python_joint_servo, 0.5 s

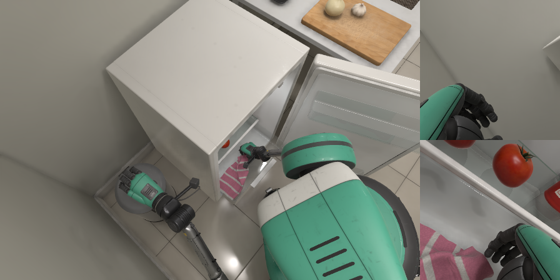R joints 4 20 6 54 -32 -15 89, 261 -484 148, -5 6 -100, 59 -80 -7, 36, tips 14 22 124, 21 73 125, 4 72 125, -12 73 122, -28 75 110. L joints 78 -3 -48 89 8 -43 27, 691 -209 804, 55 -46 -70, -54 44 -72, 20, tips 15 -29 125, 21 -64 125, 4 -64 125, -12 -65 122, -28 -68 109. Torso joints 21. Camera 425 42 1637, 2 -40 -92, -100 5 -5
right.servo_j([0.063, 0.341, 0.109, 0.947, -0.559, -0.254, 1.560])
right.gripper.move(0.036)
right.move_thumb(0.014, 0.022, 0.124)
right.move_index(0.021, 0.073, 0.125)
right.move_middle(0.004, 0.072, 0.125)
right.move_ring(-0.012, 0.073, 0.122)
right.move_little(-0.028, 0.075, 0.110)
left.servo_j([1.358, -0.049, -0.846, 1.551, 0.136, -0.750, 0.475])
left.gripper.move(0.020)
left.move_thumb(0.015, -0.029, 0.125)
left.move_index(0.021, -0.064, 0.125)
left.move_middle(0.004, -0.064, 0.125)
left.move_ring(-0.012, -0.065, 0.122)
left.move_little(-0.028, -0.068, 0.109)
torso.move(0.021)

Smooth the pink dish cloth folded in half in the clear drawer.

right.servo_j([0.185, 0.279, 0.061, 0.889, -0.618, -0.291, 1.515])
right.move_thumb(0.015, 0.022, 0.124)
left.move_thumb(0.015, -0.029, 0.124)
left.move_middle(0.004, -0.064, 0.126)
left.move_ring(-0.013, -0.065, 0.122)
